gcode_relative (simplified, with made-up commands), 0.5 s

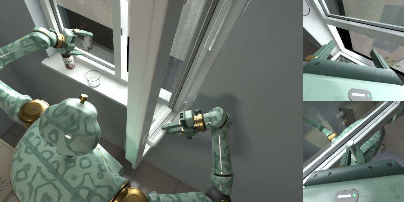R 321 -154 446, -58 66 -48, 3 -57 -82, 16. L 407 421 448, 82 -23 -52, 48 -21 85, 110. Camera -29 -257 1191, 47 26 -84, 64 -76 12

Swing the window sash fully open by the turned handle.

T1 G91 G1 X-0.1 Y-1.4 Z0.8 A0.1 B0.0 C-0.1 S44.5
T2 G91 G1 X-0.7 Y-0.3 Z0.2
